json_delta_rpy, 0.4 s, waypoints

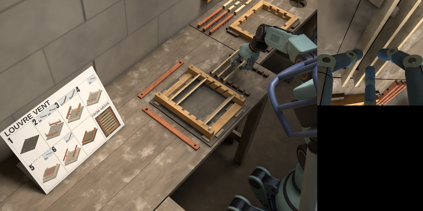R 478 -264 60, 38 -2 -93, 92 -6 38, 28, tips 0 -22 147, 19 11 146, -19 11 147. Base. Camera 16 910 1260, 39 -49 -78, -78 -63 0

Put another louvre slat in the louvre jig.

{"arm": {"position": {"x": -1.6, "y": 0.7, "z": -27.5}, "rotation": {"roll": -0.6, "pitch": 0.0, "yaw": -0.5}, "thumb": {"thumb_x": 0.0, "thumb_y": -0.2, "thumb_z": 0.0}, "index": {"index_x": -0.7, "index_y": -0.4, "index_z": 0.0}, "middle": {"middle_x": -0.3, "middle_y": 0.4, "middle_z": 0.1}}, "base": {"forward": 0.2, "left": 0.1, "turn_left": 0.0}}
